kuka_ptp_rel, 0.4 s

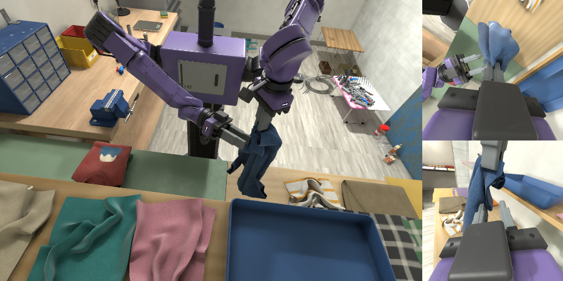R joints 135 10 53 115 -36 45 -54, 480 173 1191, 51 86 -3, 82 -47 34, 32. L joints 167 14 21 83 17 -108 173, 483 207 1274, 0 0 -100, 87 50 0, 5. Torso joints 774. Base. Camera 913 91 1686, -65 -2 -76, -11 99 6

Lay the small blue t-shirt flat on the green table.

R: PTP_REL {A1 -1.64, A2 -1.58, A3 0.96, A4 -2.75, A5 0.87, A6 -0.92, A7 -0.58}
L: PTP_REL {A1 -0.02, A2 -0.03, A3 0.02, A4 -0.05, A5 0.04, A6 -0.04, A7 0.03}
L: GRIP(4.5)
